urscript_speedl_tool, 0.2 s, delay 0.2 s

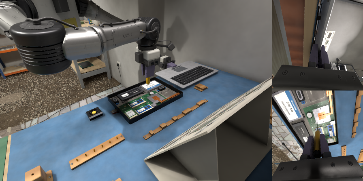R 32 265 546, 0 100 0, 47 0 -88, 16. L 219 394 877, 55 0 -83, 0 -100 0, 5. Base. Camera 406, -4 54 84, 100 7 0

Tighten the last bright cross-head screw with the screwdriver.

speedl(in_tool([-0.004, 0.002, 0.000, 0.00, 0.00, 2.21]), a=5) # right
rq_move(255) # right
speedl(in_tool([0.000, 0.000, 0.000, 0.00, 0.00, 0.00]), a=5) # left
rq_move(255) # left
set_base([0.000, 0.000, 0.00])
